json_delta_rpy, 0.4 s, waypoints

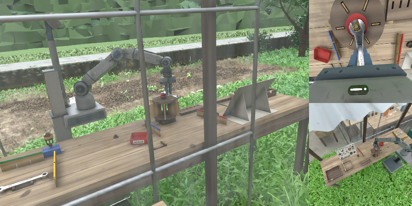R 569 -411 1045, 0 1 -100, 100 -4 0, 18. Base. Camera -303 -1749 1464, 47 84 -29, 86 -51 -9

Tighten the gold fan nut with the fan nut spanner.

{"arm": {"position": {"x": -4.5, "y": -0.8, "z": 0.4}, "rotation": {"roll": -0.4, "pitch": 0.2, "yaw": -2.8}, "grip": 0.00}}
